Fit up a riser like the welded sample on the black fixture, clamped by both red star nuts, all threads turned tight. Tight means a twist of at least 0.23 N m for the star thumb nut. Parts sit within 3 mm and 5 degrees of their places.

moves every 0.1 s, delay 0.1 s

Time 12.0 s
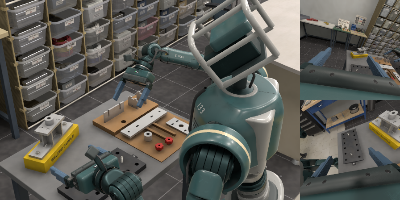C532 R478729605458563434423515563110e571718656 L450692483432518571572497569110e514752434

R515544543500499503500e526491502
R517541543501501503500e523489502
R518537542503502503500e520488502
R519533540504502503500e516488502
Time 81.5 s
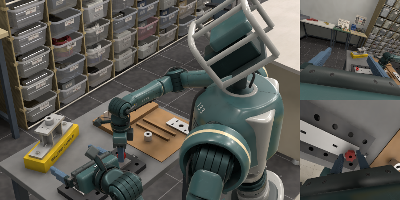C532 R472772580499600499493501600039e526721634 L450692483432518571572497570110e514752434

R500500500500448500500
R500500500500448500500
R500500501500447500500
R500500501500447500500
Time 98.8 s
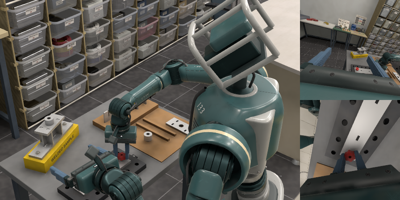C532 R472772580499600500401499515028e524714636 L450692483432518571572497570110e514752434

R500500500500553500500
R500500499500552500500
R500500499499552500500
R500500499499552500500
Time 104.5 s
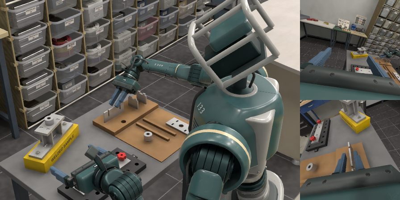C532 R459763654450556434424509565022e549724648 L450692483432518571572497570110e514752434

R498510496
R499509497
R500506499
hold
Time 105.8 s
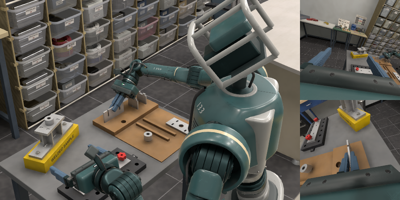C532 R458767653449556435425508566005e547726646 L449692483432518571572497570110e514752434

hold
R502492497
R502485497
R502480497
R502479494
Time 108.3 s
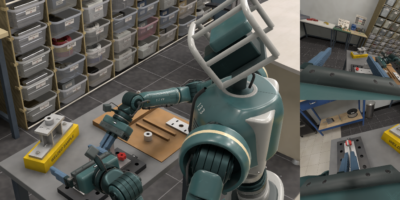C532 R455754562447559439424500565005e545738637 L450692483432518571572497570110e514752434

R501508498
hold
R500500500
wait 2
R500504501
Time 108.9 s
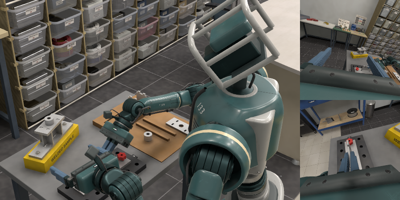C532 R455758560447559439424500565005e546740635 L450692483432518571572497570110e514752434

R499507501
R500507501
R500504500
R500503500
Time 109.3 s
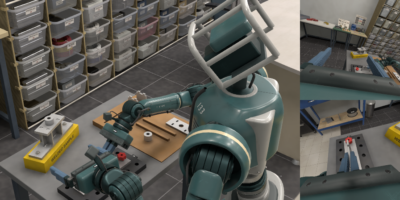C532 R455761561447559439424500565005e546741635 L450692483432518571572497570110e514752434

R500503500
hold
hold
R500500500
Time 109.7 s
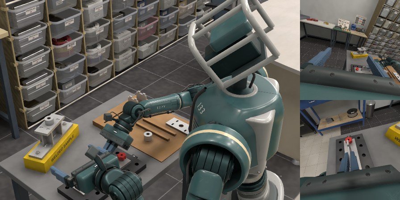C532 R455761561447558439424500565005e547741635 L450692483432518571572497570110e514752434

R500498500
R500499500
R500500499
R500502499
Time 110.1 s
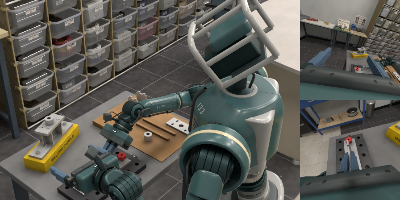C532 R455761561447559439424500565005e546741635 L450692483432518571572497570110e514752434

R500502500
hold
hold
R501499501
R501498501
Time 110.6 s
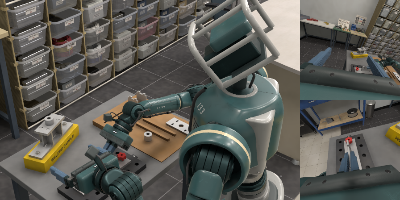C532 R455761560447559439424500565005e546741635 L450692482432518571572497570110e514752434

hold
R500500500
R500502500
R500503500
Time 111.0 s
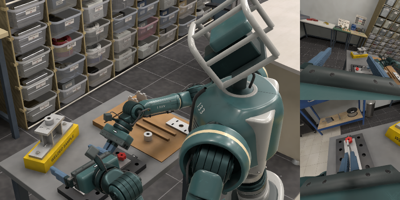C532 R455761561447559439424500565005e546741635 L450692483432518571572497570110e514752434

R500503500500500500500
hold
hold
R500500500
R500498500
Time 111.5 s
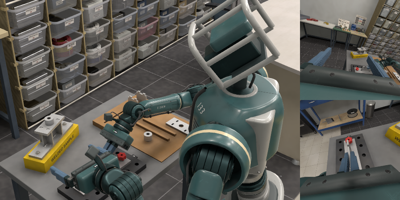C532 R455761561447558439424500565005e547741635 L450692483432518571572497570110e514752434

R500499500
R500500499
R500502500
R500502500
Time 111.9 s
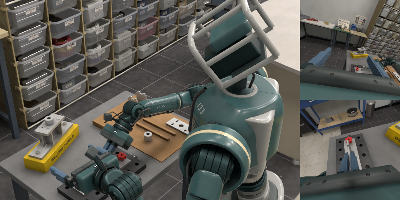C532 R455761561447559439424500565005e546741635 L450692483432518571572497570110e514752434

hold
hold
R499499500499500501500
R499497499498500501500
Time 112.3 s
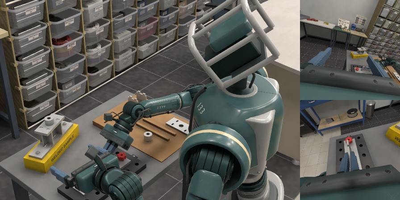C532 R455761561447558439424500565005e547741635 L450692483432518571572497570110e514752434

R499496499499500501500
hold
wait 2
R501501501
R501502501
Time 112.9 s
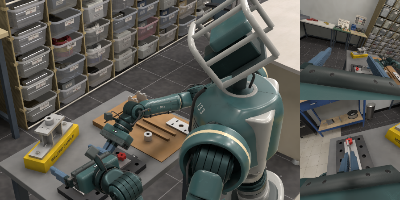C532 R455760561446557438424500565005e547741635 L450692483432518571572497570110e514752434

R500503500
R500503500
R500502500
R500502500
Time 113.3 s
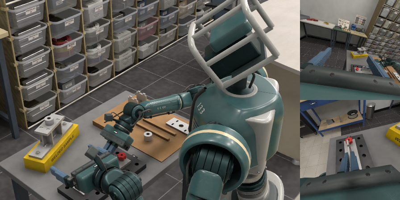C532 R455761561446557438424500565005e547742635 L450692483432518571572497570110e514752434

hold
hold
hold
R500501500
R500503500
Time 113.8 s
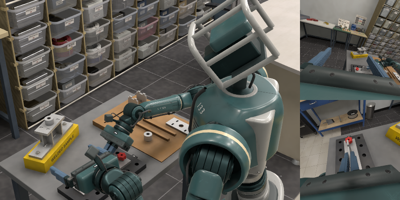C532 R455762561446557438424500565005e548742635 L450692483432518571572497570110e514752434

R500504500
R500503500
hold
hold
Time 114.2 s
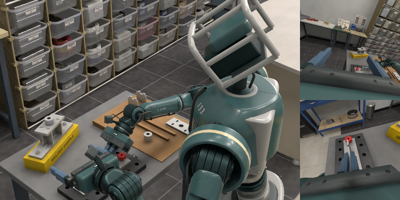C532 R455763561446557438424500565005e548742634 L450692483432518571572497570110e514752434

hold
R500500500500500500513
hold
hold
hold
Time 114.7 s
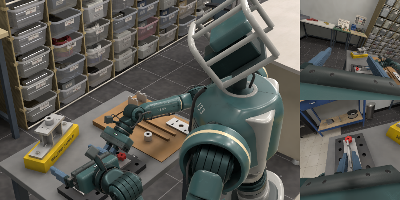C532 R455763561446557438424500565018e548742634 L450692483432518571572497570110e514752434

hold
hold
R501493500500500500540
R501486501500500500540
R501483505500500500540
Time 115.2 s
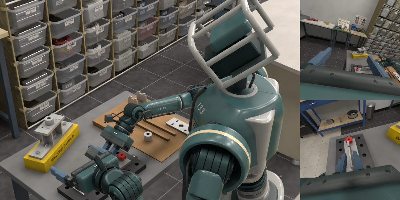C532 R455761561446557438424500565024e548742635 L450692483432518571572497570110e514752434

R502482511500500500540
R507485525500500500538
R511488538500500500500
R513492546501500499500
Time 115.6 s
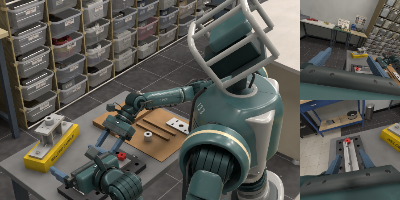C532 R457754569446557438424500566060e550738639 L450692482432518571572497569110e514752434

R514495549
R514497550501500499500
R514498550
R514499549
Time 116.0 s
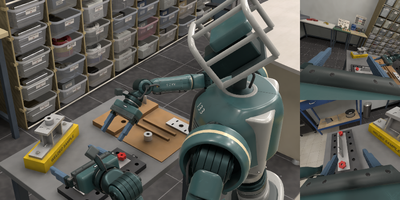C532 R463752591446558439425499566076e562730649 L450692483432518571572497569110e514752434

R514499550501500499500
R515500550
R515501549501499499500
R514501549
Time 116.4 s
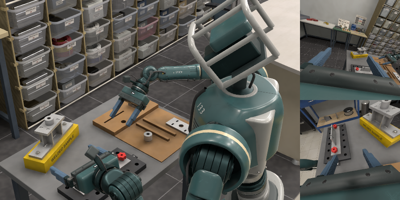C532 R470752613447560440424499565076e573723654 L450692483432518571572497569110e514752434

R514502550501500499500
R515502550
R515502550501500499500
R514503549501500499500
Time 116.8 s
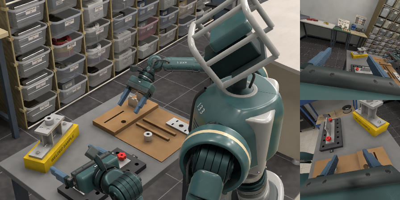C532 R476752635448561440424499565076e579718656 L450692483432518571572497569110e514752434

R514504549501500499500
R514503550501500499500
R514504550501500499500
R514505549501500499500
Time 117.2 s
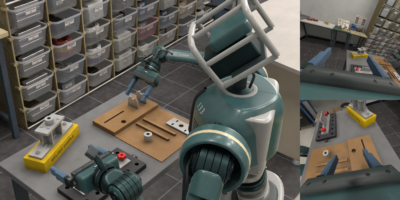C532 R483753658448562441424499565076e579716656 L450692483432518571572497569110e514752434

R514505549502500499500
R513507546
R512508542501500498500
R509508533
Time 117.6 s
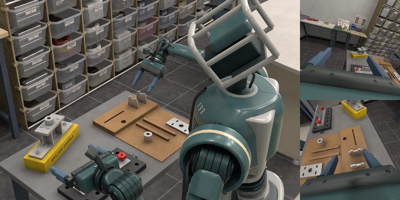C532 R489756679449563441424499565076e570716656 L450692483432518571572497570110e514752434

R506508523
R503506511
hold
hold
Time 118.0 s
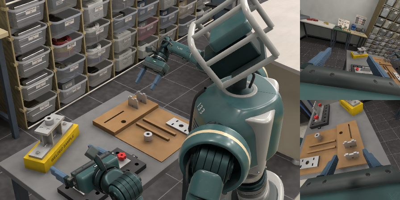C532 R491758687449563441424499565076e557714655 L450692483432518571572497570110e514752434

hold
R496505497501500500492
R492510494
R492513493
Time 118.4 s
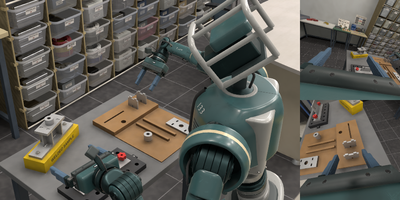C532 R490760686450564442424499565068e558714655 L450692483432518571572497570110e514752434

R494514494500501500500
R496513496
R498512498
R498511498
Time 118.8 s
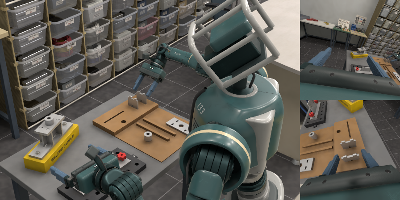C532 R488766684449564443424499566068e557717654 L450692483432518571572497570110e514752434

R499510497
R499506499
R500502500
hold
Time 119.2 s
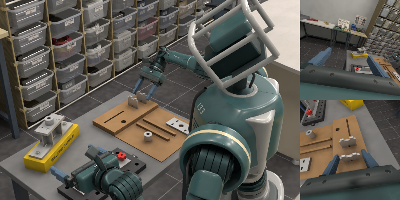C532 R487769683449564443424499566068e555718653 L450692483432518571572497570110e514752434

hold
R500500500500500500460
R500500500500500500460
R500500500500500500460
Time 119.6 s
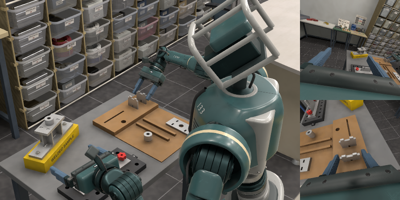C532 R487769683449564443424499566063e555718653 L450692483432518571572497570110e514752434

R500500500500500500460
R500500500500500500490
R500500500500500499490
R500500500500500499490
R500500500500500500500
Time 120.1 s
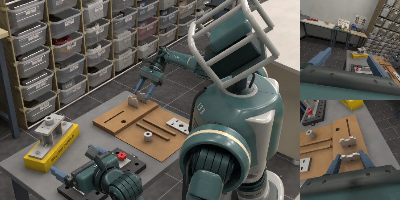C532 R487769683449564443424499565055e555718653 L450692483432518571572497570110e514752434

hold
hold
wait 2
R500493500
R499485500
